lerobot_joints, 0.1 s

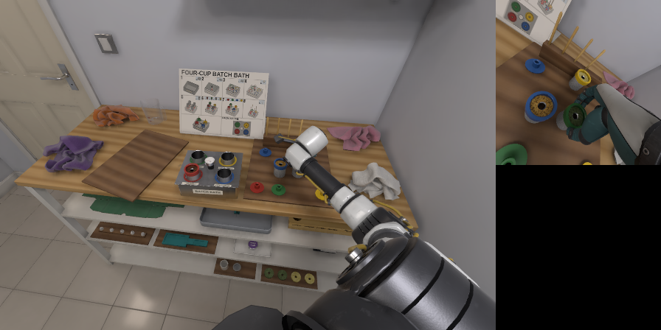R joints 7 45 82 16 -67 52, 440 -599 74, 1 0 -100, 61 -79 0, 47, tips 15 16 125, 24 77 126, 6 77 126, -10 40 62, -21 40 56. Torso joints 450. Base. Head -37 45. Camera 56 -56 695, 57 -43 -70, -60 -80 0
{"j1.pos": 7.3, "j2.pos": 45.2, "j3.pos": 82.0, "j4.pos": 16.2, "j5.pos": -66.8, "j6.pos": 52.4, "grip.pos": 49, "thumb_x.pos": 15.4, "thumb_y.pos": 15.6, "thumb_z.pos": 124.5, "index_x.pos": 23.6, "index_y.pos": 77.3, "index_z.pos": 125.5, "middle_x.pos": 6.1, "middle_y.pos": 77.1, "middle_z.pos": 125.6, "ring_x.pos": -9.6, "ring_y.pos": 40.5, "ring_z.pos": 62.2, "little_x.pos": -20.9, "little_y.pos": 39.7, "little_z.pos": 56.1, "t1.pos": 449.5, "forward.pos": 0.0, "left.pos": 0.0, "turn_left.pos": 0.0, "pan.pos": -37.1, "tilt.pos": 44.6}

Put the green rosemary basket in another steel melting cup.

{"j1.pos": 7.2, "j2.pos": 49.4, "j3.pos": 87.3, "j4.pos": 19.8, "j5.pos": -71.8, "j6.pos": 53.8, "grip.pos": 33, "thumb_x.pos": 16.2, "thumb_y.pos": 33.8, "thumb_z.pos": 121.6, "index_x.pos": 22.5, "index_y.pos": 67.9, "index_z.pos": 124.4, "middle_x.pos": 6.1, "middle_y.pos": 67.2, "middle_z.pos": 123.5, "ring_x.pos": -9.6, "ring_y.pos": 40.5, "ring_z.pos": 59.5, "little_x.pos": -20.4, "little_y.pos": 39.7, "little_z.pos": 54.2, "t1.pos": 449.6, "forward.pos": 0.1, "left.pos": -0.1, "turn_left.pos": 0.0, "pan.pos": -37.1, "tilt.pos": 44.6}
